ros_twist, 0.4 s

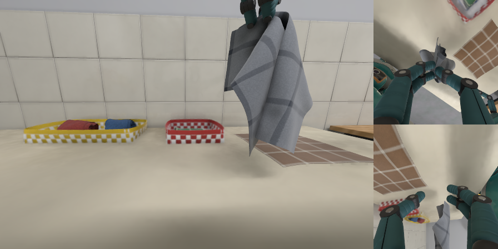R 372 -388 929, 3 51 -86, -99 14 5, 42, tips 0 -30 145, 12 29 146, -12 29 146. L 398 -129 1056, 0 0 -100, 65 -76 0, 0, tips 0 7 144, 12 -8 146, -12 -7 145. Base. Head -3 12. Camera 185 -5 934, 98 -5 -21, -5 -100 0

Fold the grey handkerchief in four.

right_twist: {linear: {x: 0.047, y: 0.075, z: 0.029}, angular: {x: 0.28, y: 0.01, z: -0.07}}
right_gripper: {position: 0.042}
right_thumb: {thumb_x: 0.000, thumb_y: 0.000, thumb_z: 0.000}
right_index: {index_x: 0.000, index_y: 0.000, index_z: 0.000}
right_middle: {middle_x: 0.000, middle_y: 0.000, middle_z: 0.000}
left_twist: {linear: {x: 0.043, y: 0.072, z: 0.022}, angular: {x: 0.00, y: 0.00, z: -0.58}}
left_gripper: {position: 0.001}
left_thumb: {thumb_x: 0.000, thumb_y: 0.000, thumb_z: 0.000}
left_index: {index_x: 0.000, index_y: 0.000, index_z: 0.000}
left_middle: {middle_x: 0.000, middle_y: 0.000, middle_z: 0.000}
cmd_vel: {linear: {x: 0.000, y: 0.000}, angular: {z: 0.000}}
head: {pan: 0.00, tilt: 0.00}
